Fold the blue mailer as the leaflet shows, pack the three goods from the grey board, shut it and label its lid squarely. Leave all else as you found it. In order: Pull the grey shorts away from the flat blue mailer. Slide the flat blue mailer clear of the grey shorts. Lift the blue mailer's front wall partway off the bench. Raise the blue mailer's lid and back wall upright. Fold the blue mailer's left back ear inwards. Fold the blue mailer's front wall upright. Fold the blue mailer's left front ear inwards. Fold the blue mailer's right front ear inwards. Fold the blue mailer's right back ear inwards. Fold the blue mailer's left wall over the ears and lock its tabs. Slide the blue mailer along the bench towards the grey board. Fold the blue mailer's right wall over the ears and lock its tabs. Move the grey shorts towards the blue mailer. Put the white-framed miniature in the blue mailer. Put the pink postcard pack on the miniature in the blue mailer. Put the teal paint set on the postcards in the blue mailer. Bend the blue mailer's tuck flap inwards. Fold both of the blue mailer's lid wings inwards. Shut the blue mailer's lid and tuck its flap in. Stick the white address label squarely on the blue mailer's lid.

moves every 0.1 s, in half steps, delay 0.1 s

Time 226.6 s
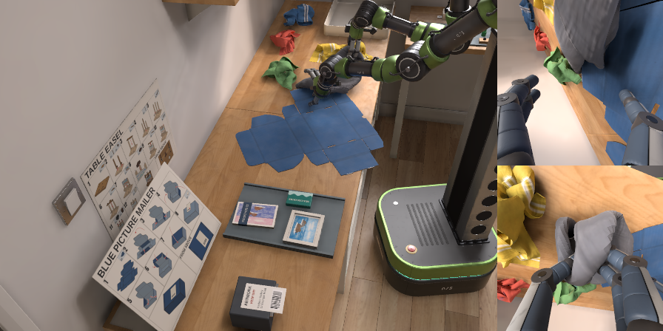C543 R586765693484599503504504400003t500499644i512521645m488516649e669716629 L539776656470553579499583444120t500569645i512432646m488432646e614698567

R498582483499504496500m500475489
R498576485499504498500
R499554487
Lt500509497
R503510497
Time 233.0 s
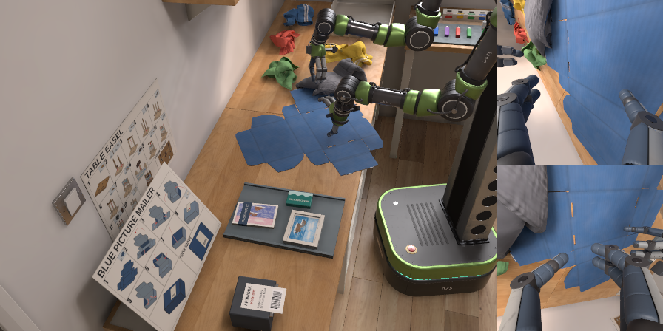C543 R544763648494589455531459414034t500474645i512525646m488525647e639716641 L550775604474565571512575435120t500569646i512432646m488432646e639715537

R480572390465490493500 L508524494
R490582407471494493500 L505518497
R496586433479496495500
R499584463
R500576484 Lt500504499
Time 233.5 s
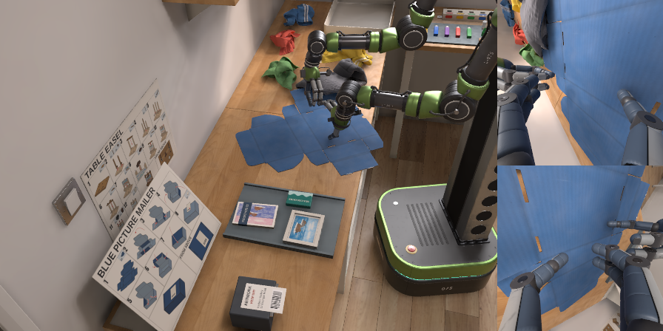C543 R540778628501578438534441426035t500474645i512525646m488526647e631714641 L551778602474565572511576436117t500566646i512432646m488432646e640716536

R501562494
R502546499 Lt500505498
R502528500 Lt500506498
hold
R502508499 Lt500506498
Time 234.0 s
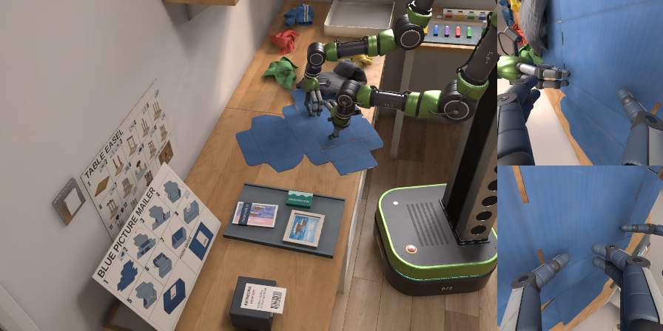C543 R540788628501577437534440427032t500477644i512525646m488526647e629714641 L551778603474565571511575435118t500567646i512432646m488432646e640715536

Rt500495502 Lt500507498
Rt500494502
R505504497498500500500t500493503 Lt500507498
Rt500492503 Lt500508498
Rt500491503
Rt500490503
R502508492500502498500 L497508495502502499500
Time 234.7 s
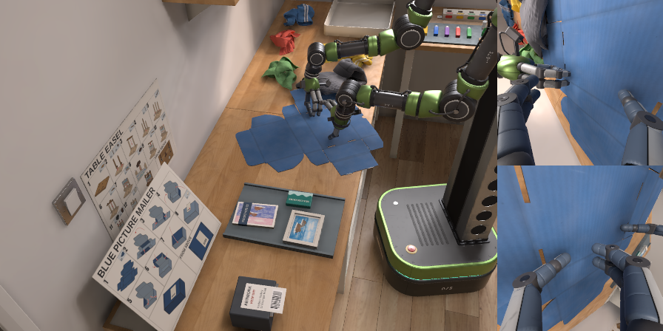C543 R540788628500577437534440427031t500477645i512525646m488526647e629714641 L551778603474565572511576435119t500568646i512432646m488432646e640715536

R501508488500508498500t500489502 L491508487502506499500t500508497
R498508481499512498500t500488502 L484508480504510501500t500509497
R498508477498514500500 L480508472503514503500
R497508472498514500500t500488503 L479508470501516502500t500511496
R497510472498516500500t500488503 L479508470502516500500
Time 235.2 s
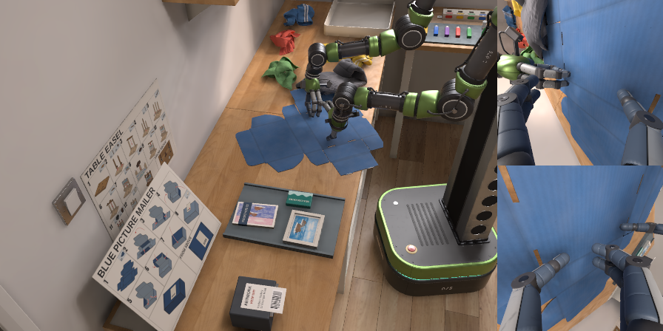C543 R539788626496578437529441425033t500475645i512525646m488526647e629714640 L549778600478564573508576436117t500566647i512432646m488432646e638715536

R498510473498516500500t500488503 L479506470500516500500
R498512473498516500500 L479506470500516500500t500513495
R501512471498514500500t500488502 L479506470500516502500
R501512471499514498500t500488502 L479508470501516502500t500514495
R501512471497514497500 L481508470501516502500
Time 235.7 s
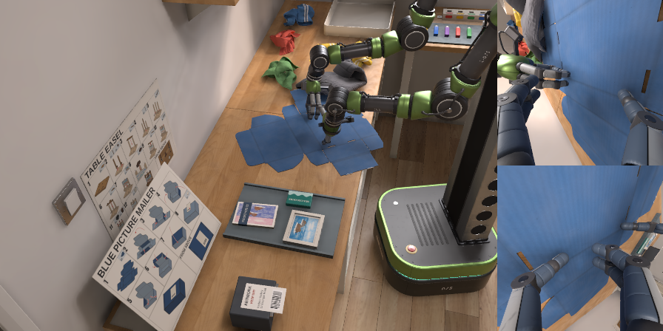C543 R538787622489578438521441422035t500474645i512525646m488526647e631714639 L545778595486564575501576435118t500567646i512432646m488432646e633714536

R499512469497516497500 L479508470502516500500t500514495
R500514473496512499500 L481508475500514500500
Lt500514494
R503514486t500489503 Lt500514494
R504514491497502497500t500490503 L499508494t500514494
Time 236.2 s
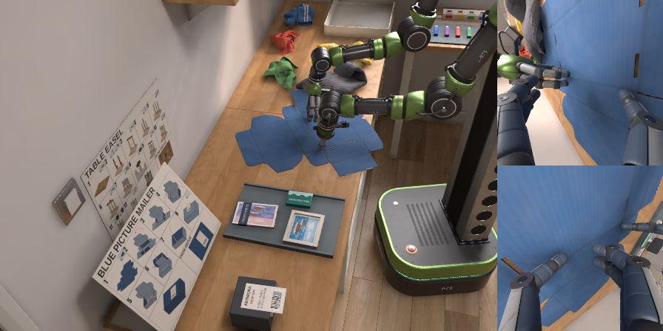C543 R537787619484578439515441421036t500473645i512525646m488526647e632715638 L542778591493564576495576435119t500568646i512432646m488432646e627712536

hold
hold
R504492491 L499490494
R506468491 L499474494
R506444499498494500500 L501468496
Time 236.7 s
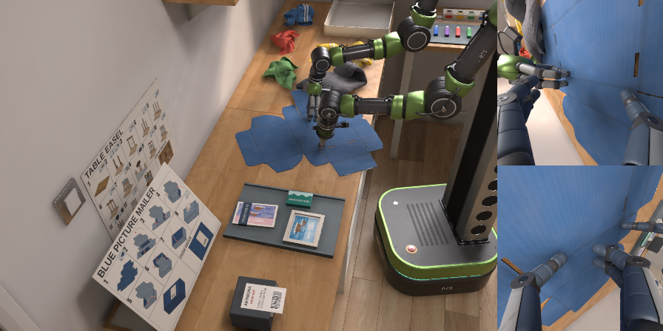C543 R537786618484578439514441421039t500470647i512525646m488526647e632715638 L541777591493564576495576435124t500573644i512432646m488432646e627712536

R507426512498486500500t500496500 L502470500t500504499
R513416532498474500500t500506498 L506478508t500492503
R513418548498464500500t500509498 L508488518501496502500t500489505
R503426571500464500500t500508498 L511496554500484500500t500490504
R491440588500470500500 L514502592500470500500
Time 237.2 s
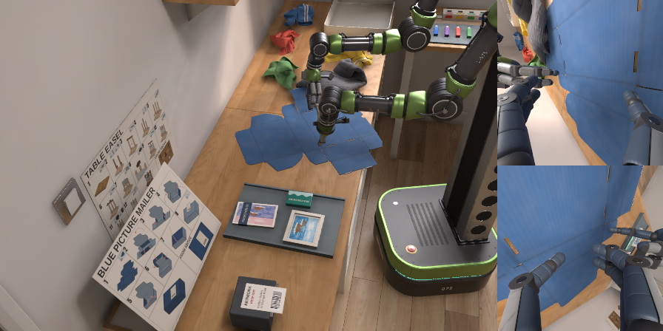C543 R538772623493577437525440424038t500470646i512525646m488526647e633715639 L542773592492564576495576436124t500573644i512432646m488432646e629713536

R478456606500482500500 L518504618500462500500
R469466618500490500500 L519510616500462500500
R464472627 L517522582500474500500
R464476629 L510532544
R464492629501504504500 L505538514
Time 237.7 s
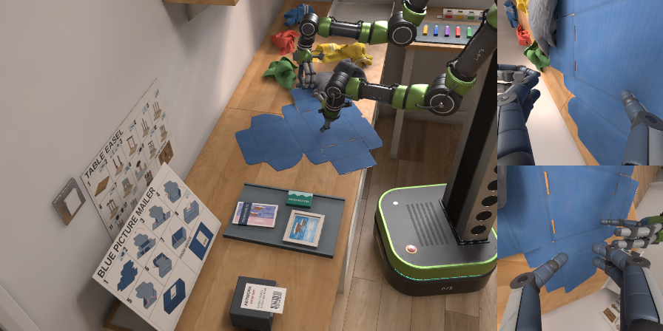C543 R534764643500577436533440427036t500473645i512525646m488526647e624712645 L544775611477564573509576436121t500570645i512432646m488432646e631713541

R466510630502508509500 L502534500
R468524630501512513500 L502524499
R471528625503512513500 L504522499502500500500
R480522590501510511500 Lt500505498
R488512550 Lt500507498
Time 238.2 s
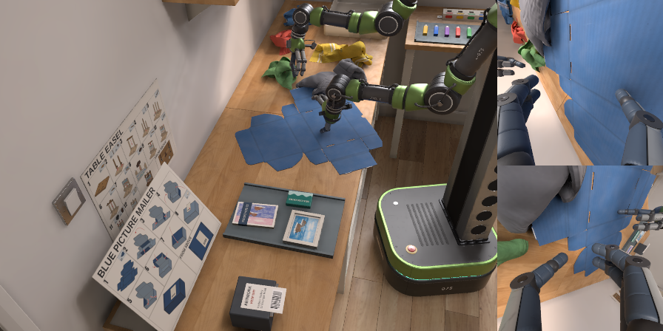C543 R526766671492577437532442425036t500473645i512525646m488526647e615707656 L545779612475566571511575435114t500563647i512432646m488432646e630712543

Lt500509497
L503514503t500511497
Lt500512497
Lt500512497
R502512500500508500500 Lt500513496
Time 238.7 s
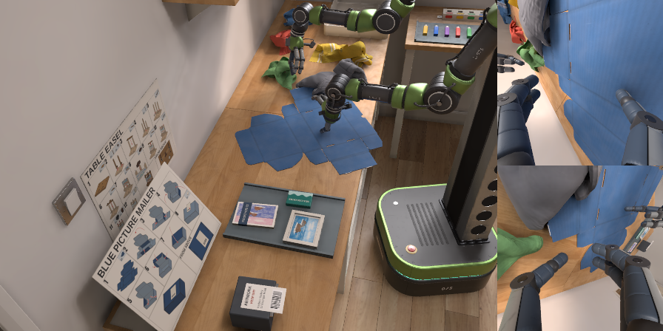C543 R526767675489577437532443425036t500473645i512525646m488526647e614706659 L544779613475566571511574434115t500564646i512432646m488432646e630712543

R503532503500522500500 Lt500513496
R507552504500536500500 Lt500514496
R509564506500544500500 Lt500515496
R507564504500540498500
R504558501 Lt500515495
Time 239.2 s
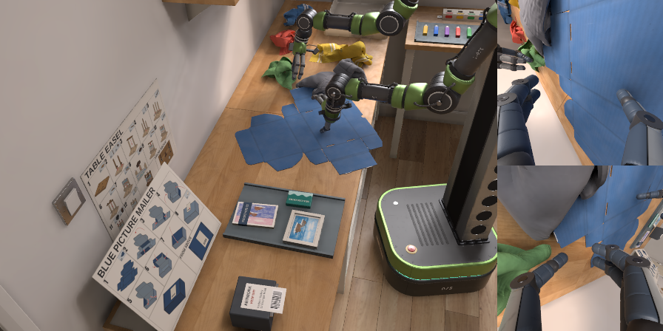C543 R526775676478577440517442420036t500473645i512525646m488526647e617708657 L544779613475566571511575434117t500566647i512432646m488432646e630712543

R503550497502514500500 Lt500516494
R501548494
R501538494
R501524496500500500500 Lt500517493
hold
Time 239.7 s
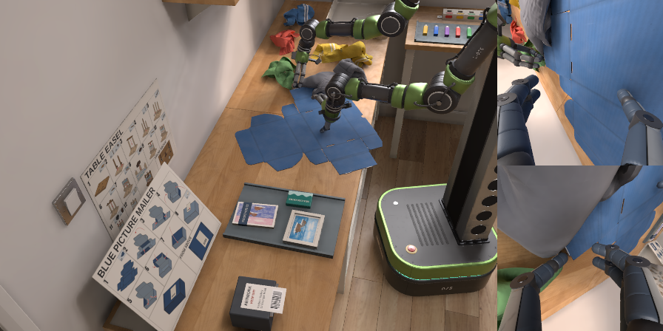C543 R527785676472577443510443419036t500473645i512525646m488526647e618708656 L544778613475566571511575434117t500566647i512432646m488432646e630712543

R500502500 Lt500518492
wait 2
Lt500518493
Lt500518493
hold
R501500496 Lt500519492
R502502492
R504504484
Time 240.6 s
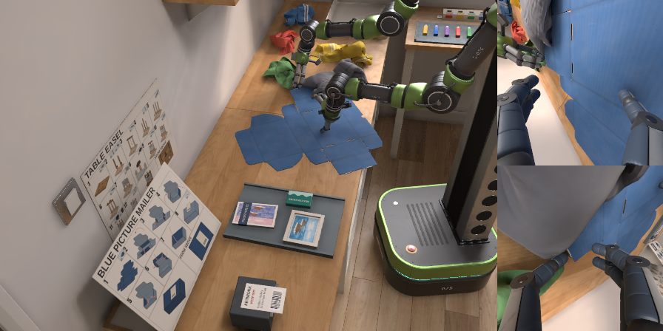C543 R527786676473577442510443419036t500473645i512525646m488526647e617708657 L544778614475566571511575435119t500568646i512432646m488432646e630712543

R505504481
R506502477
R506498477t500501500 Lt500519492
R506492475t500503500
R505484479t500506499 Lt500519492
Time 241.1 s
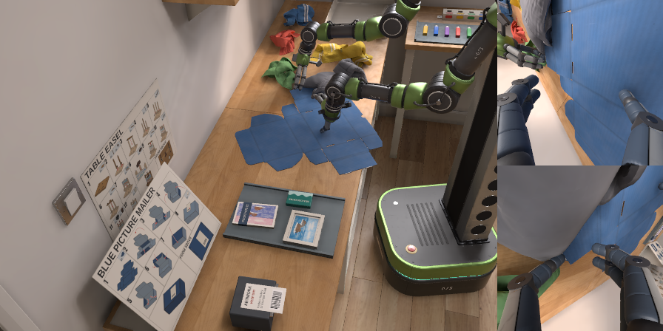C543 R527786674472577443510443418040t500469646i512525646m488526647e619709655 L544778614475566571511575435119t500568645i512432646m488432646e630712543

R507476481t500509499
R507468481t500512498
R505462479t500513498
R506458475t500515498
R509458471t500516498
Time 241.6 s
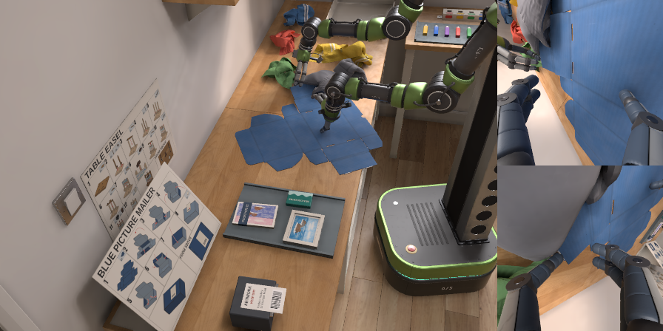C543 R528780672472578444510444418042t500466646i512525646m488526647e622710653 L544778614475566571511575434120t500569645i512432646m488432646e630712543

R511462464t500516497
R513468456t500515497 Lt500518493
R515474448
R516480442t500512498
R516484442 Lt500516493
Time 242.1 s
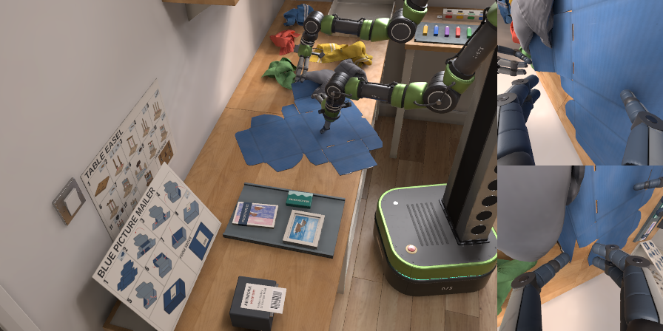C543 R529771667471578444510444418032t500477645i512525646m488526647e625712650 L544778614475566570511574434122t500571645i512432646m488432646e630712543

R516488444t500506499 Lt500516493
R510494459
R507498473t500501500 Lt500516493
Rt500500501
Rt500498501 Lt500515493
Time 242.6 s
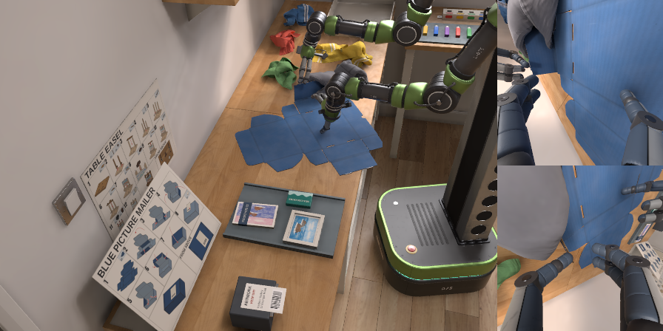C543 R531768659472577443510444418028t500481644i512525646m488526647e629714647 L544778613475566571511574434121t500570646i512432646m488432646e630712543

Rt500497501
Rt500496501
Rt500496501 Lt500515494
R502506492t500496501
R505504481t500497501
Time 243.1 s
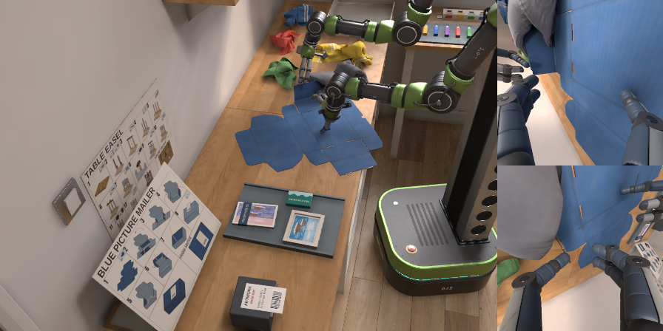C543 R531768659472577443510444418033t500475645i512525646m488526647e629714647 L544778613475566570511574434121t500570645i512432646m488432646e630712543

R510504467
R513504456
R514508452
R514514452 Lt500514494
R513520454
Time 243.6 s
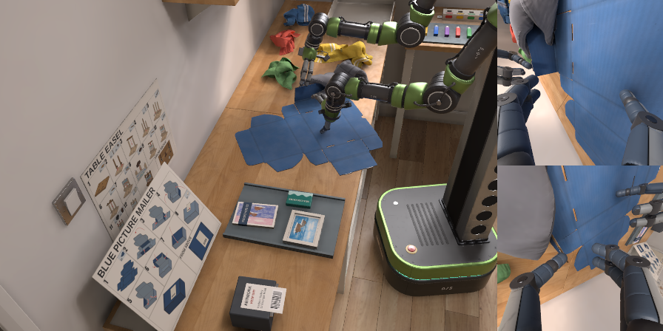C543 R533768654472577443510444418037t500472646i512525646m488526647e632714645 L544778613475566570511574434121t500570645i512432646m488432646e630712543

R512526458t500502500
R512528462
R509524471
Rt500502500
Lt500514495
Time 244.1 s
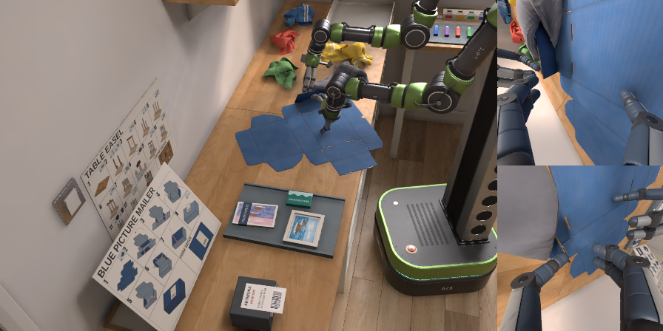C543 R534771647472577443511444418035t500474645i512525646m488526647e635715643 L544778613475566570511574434120t500569645i512432646m488432646e630712543

hold
hold
Rt500499501
R502512492
R502520490t500498501
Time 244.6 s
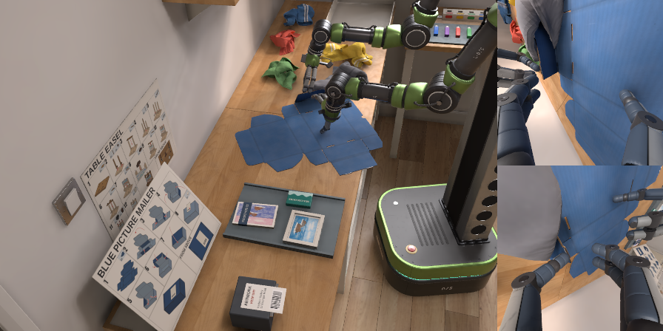C543 R534771647472577443511444418033t500475645i512525646m488526647e635715643 L544778613475566570511574434120t500569646i512432646m488432646e630712543

R503528488
R504536484t500497501
R505538481
R508540477t500496501
R508540477t500495502
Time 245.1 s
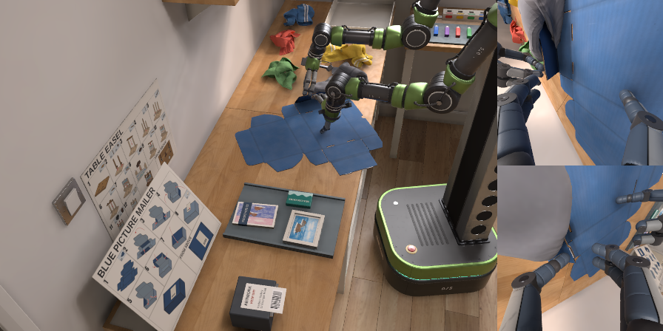C543 R535775646472577443511444418032t500476644i512525646m488526647e635715643 L544778613475566570511574434120t500569646i512432646m488432646e630712543

R507534481
Rt500492503
Rt500491503
Rt500490503
Lt500514494
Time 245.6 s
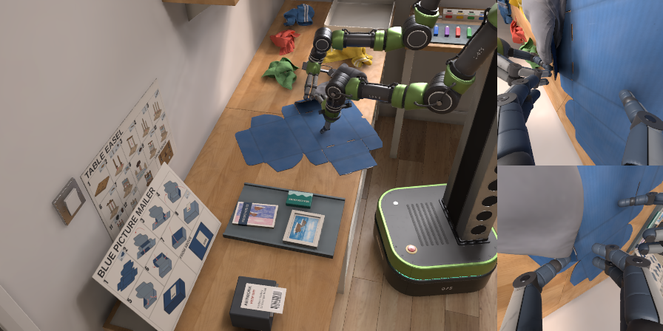C543 R535778644472577443511444418031t500477645i512525646m488526647e636715642 L544778613475566571511574434120t500569646i512432646m488432646e630712543

Rt500489502
Rt500488502
R502510499t500485502i500502500m500502500
R498494510t500475501i500511500m500511500
R494474525t500472500i500512500m500512500
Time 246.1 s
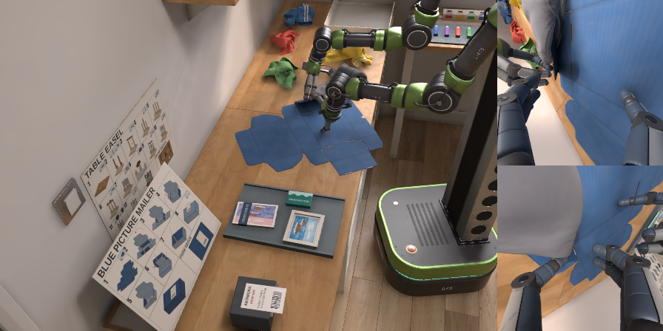C543 R535778644472577443511443418036t500473645i512527646m488527647e636715642 L544778613475566571511575434120t500569646i512432646m488432646e630712543

R489464543t500474499
R487466554t500483499
R483474562t500495499
R479478569t500505500
R481472567t500513501
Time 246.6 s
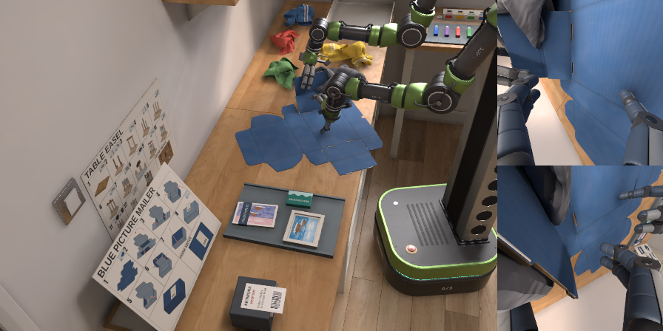C543 R533771653472577443510443418076t500445645i512537646m488538646e633715645 L544778613475566570511574434120t500569645i512432646m488432646e630712543

R483464560t500514501
R486446548t500511500
R491434535502500499500t500506500
R506438526513500499500
R526452519528498497500
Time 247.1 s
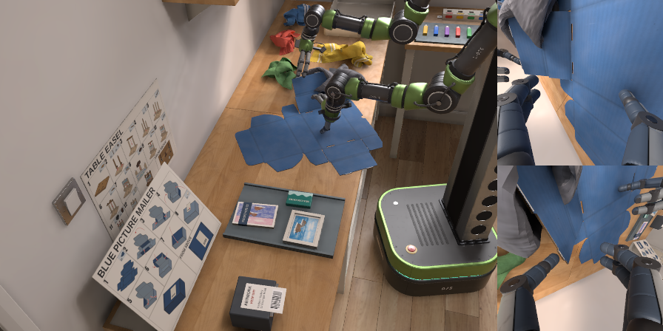C543 R530762664473577443510443418060t500460645i512537646m488538646e627713649 L544778613475566570511574434120t500569645i512432646m488432646e630712543

R543470517538498495500
R550478514545498495500
R554482513548498496500 Lt500515494
R554484513550498496500
R554484513550498496500
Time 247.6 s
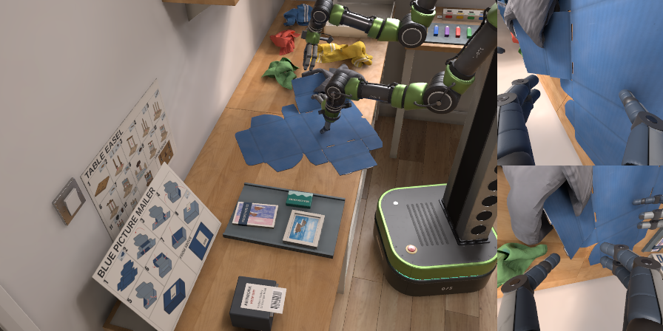C543 R539756668476591466510467406060t500461645i512537646m488538646e633715645 L544778613475566570511574434120t500569645i512432646m488432646e630712543

R554486513548498496500
R554486513548498496500
R554488513548498496500
R539490510536498497500
R521494505521500497500
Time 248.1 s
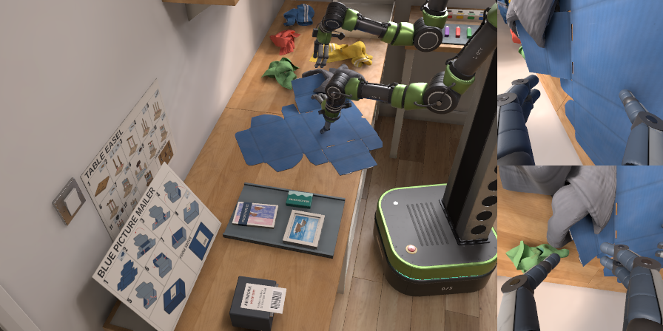C543 R550753672479598499511501401060t500461645i512538646m488538646e645717640 L544778613475566571511574434120t500569645i512432646m488432646e630712543

hold
hold
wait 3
R500502500
R498504500
hold
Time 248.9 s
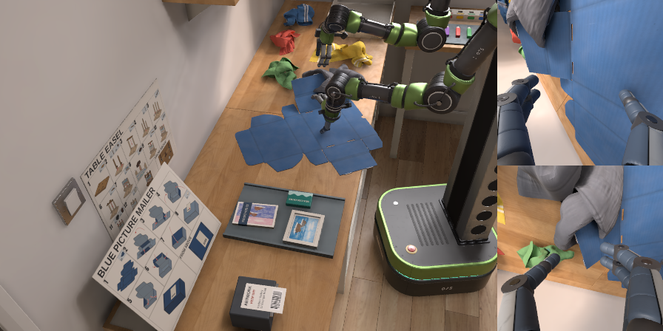C543 R552753672480598505511507401060t500461645i512538646m488538646e648717639 L544778613475566571511574434120t500569645i512432646m488432646e630712543

hold
hold
R515514487500498500500t500497500i500504500m500504500
R533528473500496500500t500494500i500506500m500506500
R550542463500494500500
R555544460502492500500
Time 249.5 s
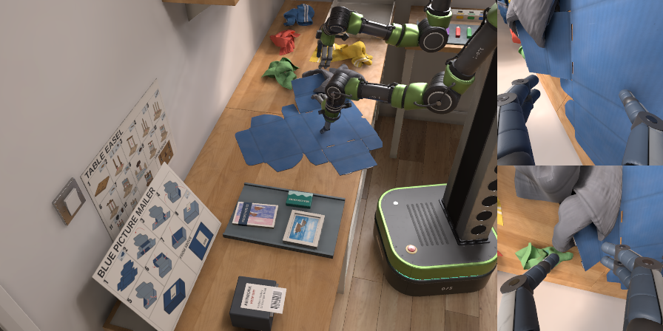C543 R553755671480598504511507401065t500458645i512540646m488541647e650717639 L544778613475566570511574434120t500569645i512432646m488432646e630712543

R556546458502492500500
R553546460502492500500m500501500
R544548465
R533550475500496498500
R518552484
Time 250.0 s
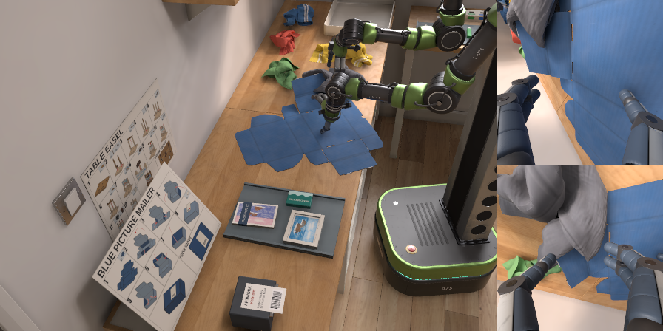C543 R564764663479598505517508402071t500455645i512543646m488543646e664717638 L544778613475566571511574434120t500569645i512432646m488432646e630712543

R508554492
R503554497
R500554500
R500554500
R498556500
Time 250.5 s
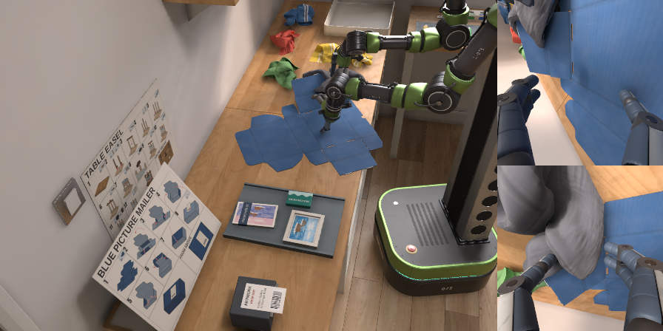C543 R567775661480598505518508402071t500455645i512543646m488544646e667716638 L544778613475566571511574434120t500569645i512432646m488432646e630712543

R498556500
R498554500
R500540500
hold
hold
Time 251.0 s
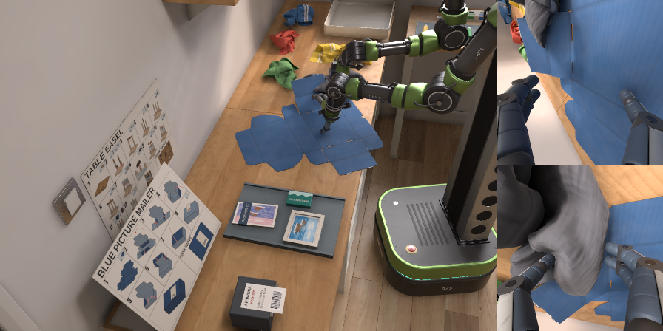C543 R567785661480598505517508402072t500454645i512543646m488544646e666717638 L544778613475566571511574434120t500569645i512432646m488432646e630712543

hold
Rt500502501
hold
Rt500503500i500498500m500498500
Rt500505500i500495500m500495500
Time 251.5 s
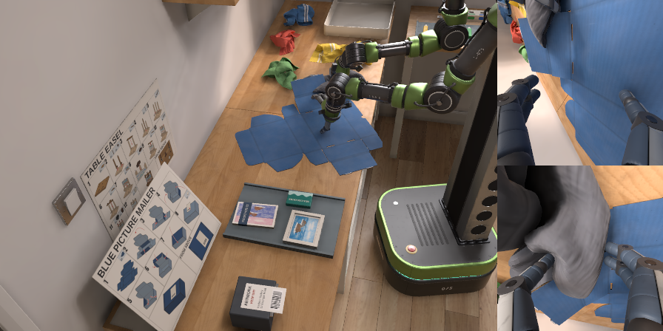C543 R567786661479598505517509402073t500453646i512543646m488544646e666717638 L544778613475566571511574434120t500569645i512432646m488432646e630712543

hold
Rt500505500i500495500m500495500
Rt500501500i500495500m500495500
Ri500495500m500495500
Ri500495500m500495500
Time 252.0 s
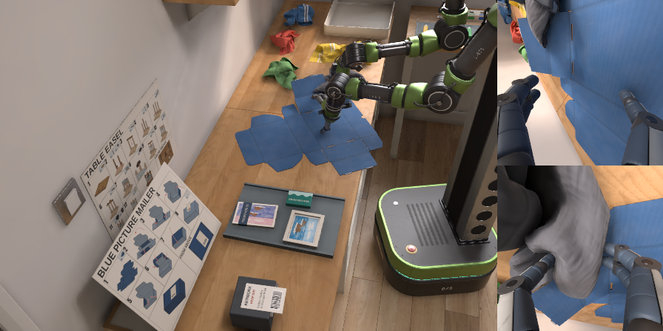C543 R567786661479598505517509402066t500455645i512538646m488538647e666717638 L544778613475566571511574434120t500569645i512432646m488432646e630712543

Rt500501500i500495500m500495500
Ri500495500m500495500
Ri500495500m500495500
Rt500501500i500495500m500495500
Ri500495500m500495500
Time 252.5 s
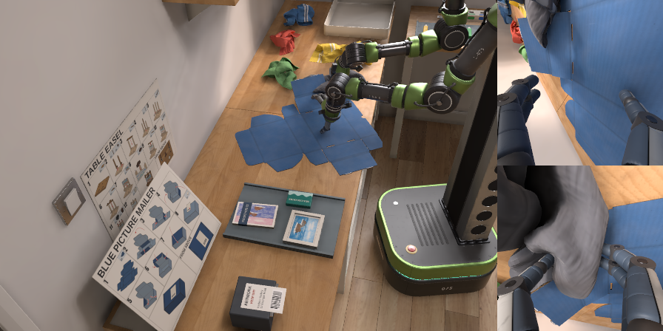C543 R567786661480598505517509402061t500453645i512531646m488531647e666717638 L544778613475566571511574434120t500569645i512432646m488432646e630712543

Ri500495500m500495500
Ri500495500m500495500
Ri500495500m500495500
Ri500495500m500495500
Ri500495500m500495500 Lt500516494
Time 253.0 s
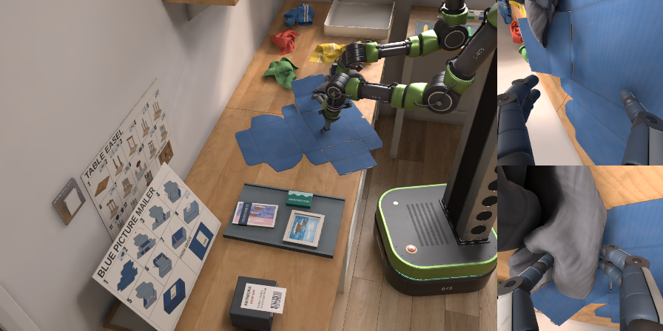C543 R567786661480598505517509402054t500453645i512525647m488524647e666717638 L544778613475566571511575434120t500569645i512432646m488432646e630712543

Ri500495500m500495500
Ri500495500m500494500
Ri500495500m500494500 Lt500515494
Ri500495500m500494500
Ri500494500m500493500
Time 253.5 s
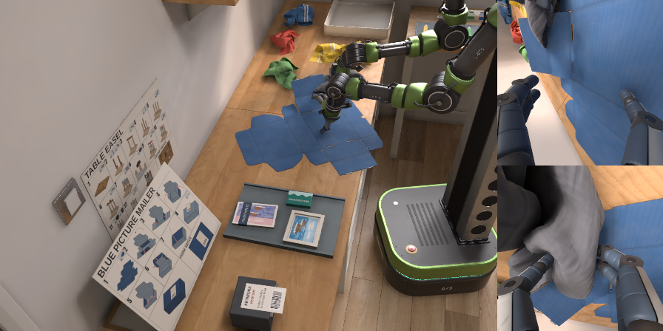C543 R567786661480598505517509402048t500453645i512518647m488518647e666717638 L544778613475566571511575434120t500569646i512432646m488432646e630712543

Ri500494499m500493499
Ri500494500m500492499
Ri500494500m500492499
Ri500494500m500493499
Ri500493500m500492499
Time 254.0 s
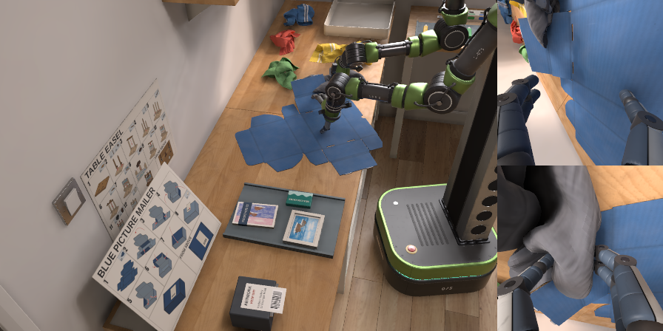C543 R567786661480598505517509402041t500453645i512512647m488511648e666717638 L544778613475566571511575434120t500569646i512432646m488432646e630712543

Ri500493499m500492499
Rt500501501i500493499m500492499
Rt500503501i500497499m500495498
Rt500513500i500491496m500489495
Rt500523497i500485492m500483491
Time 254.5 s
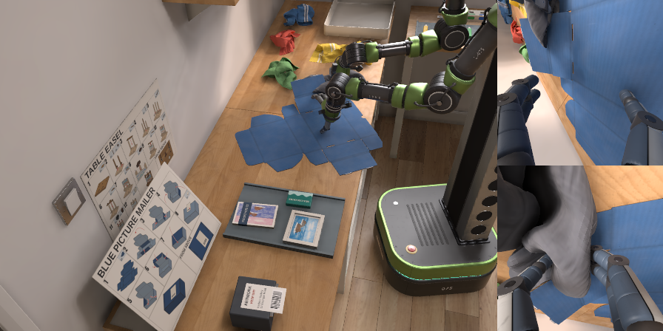C543 R567786661480598505518508402038t500451645i512505647m488506649e666717638 L544778613475566571511575434120t500569646i512432646m488432646e630712543

Rt500528495i500482490m500480489
Rt500525495i500484492m500481490 Lt500514494
Rt500523496i500486494m500483492
Rt500522496
Rt500523495i500487493
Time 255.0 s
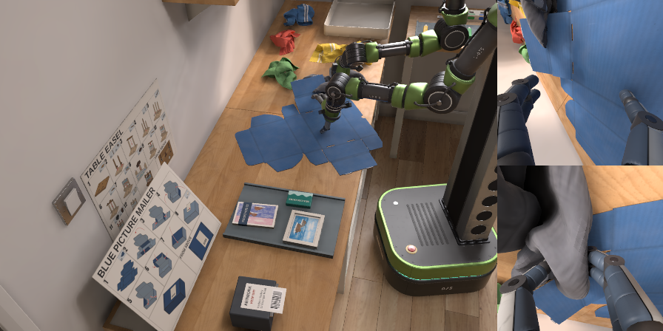C543 R567786661480598505517509402018t500462644i512496644m488498645e666717638 L544778613475566571511574434120t500569646i512432646m488432646e630712543

hold
Rt500523495
hold
R499496504
R501490511
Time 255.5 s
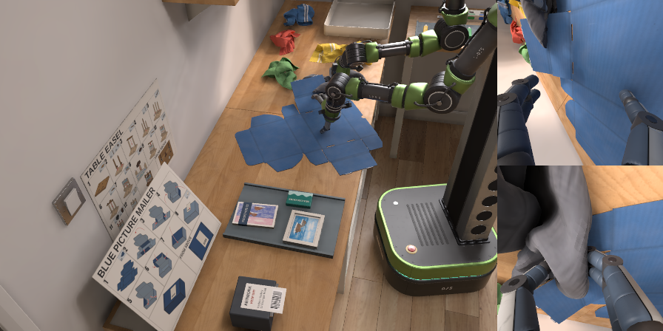C543 R567786661480598505517509402017t500463644i512496644m488498645e666717638 L544778613475566571511574434120t500569645i512432646m488432646e630712543

R506484516
R508484518t500522495
R506486516t500521495m500483490
hold
hold
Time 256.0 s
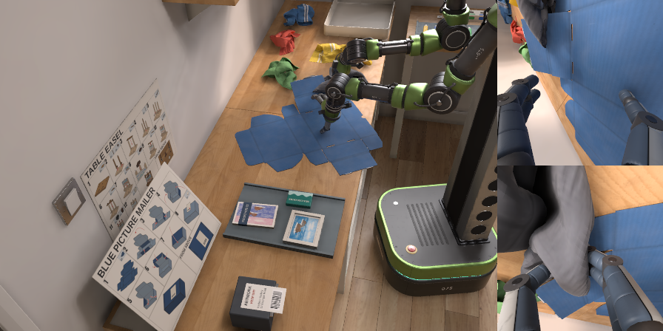C543 R568784663480598504518508402013t500468644i512496644m488500647e667716637 L544778613475566571511575434120t500569646i512432646m488432646e630712543

hold
hold
hold
R497488505487494501500
R490478508475488502500
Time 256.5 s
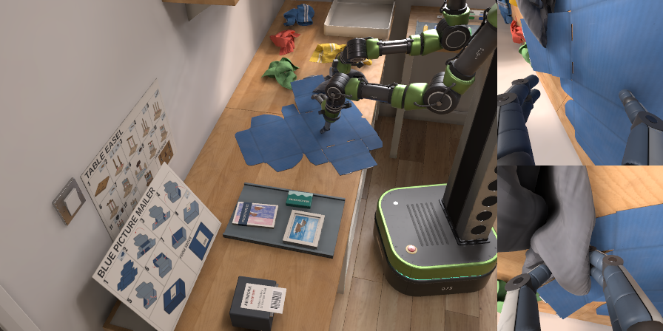C543 R568783664480598504518508402012t500469644i512496644m488501647e667716637 L544778613475566571511575434120t500569646i512432646m488432646e630712543

R485468511467484502500
R481464512462482503500 Lt500515494
R474464514462482503500
R469468519464484503500
R463472526464486503500
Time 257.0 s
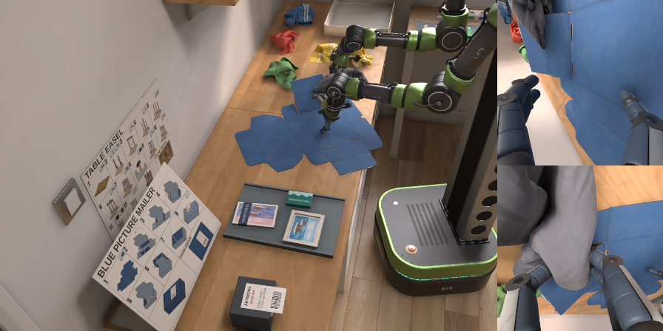C543 R566779665480596481528487405012t500469644i512496644m488500647e665717635 L544778613474566571511575434120t500569645i512432646m488432646e630712543

R460474529466488504500
R457476533466490504500
R459476531468490504500t500518495
R470480523476492504500
R482486514 Lt500516494
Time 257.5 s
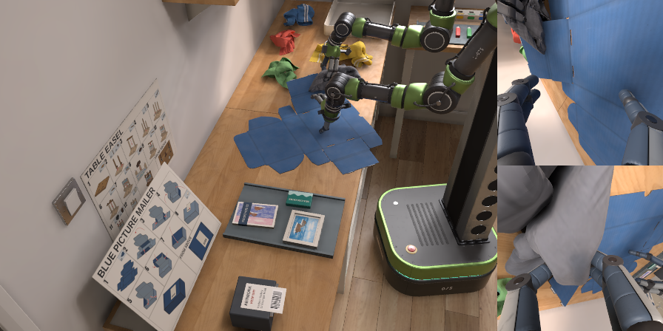C543 R559775669482588457536465413010t500470644i512496644m488499647e652717639 L543778613474565571510575434120t500569646i512432646m488432646e630712543

hold
hold
hold
L512504495t500510496i500503500m500503500
L511488497504500499500t500500498i500506500m500505500
